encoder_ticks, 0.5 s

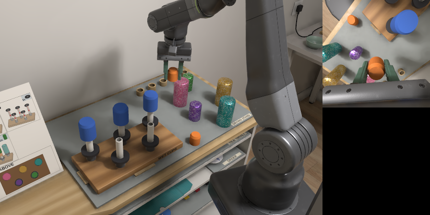R joints -23 32 89 0 58 43, 516 123 208, 0 -1 -100, 34 94 -1, 36. Torso joints 532. Base. Camera -401 497 839, 74 -27 -62, -32 -95 3
1785,2413,3066,2043,2713,2542,36,532,0,0,2048

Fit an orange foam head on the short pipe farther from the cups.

1608,2362,3110,2048,2721,2716,36,532,0,0,2048
